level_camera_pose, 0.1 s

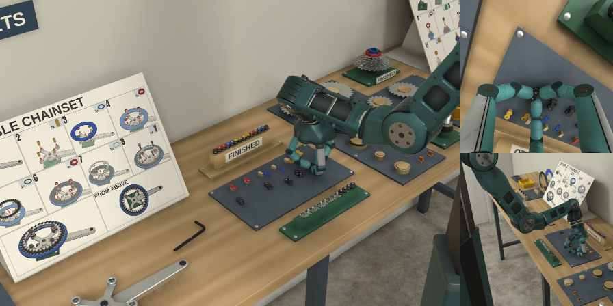R 175 838 1159, 0 100 0, -76 0 -65, 13, tips 0 -15 137, 13 7 136, -12 7 136. Base. Camera 843, -2 56 83, 100 3 0
R544710540500600500424500435013t500500500i500500500m500500500 B500500500

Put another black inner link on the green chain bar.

R544706537500600500432500427000t500503499i497498499m502499499
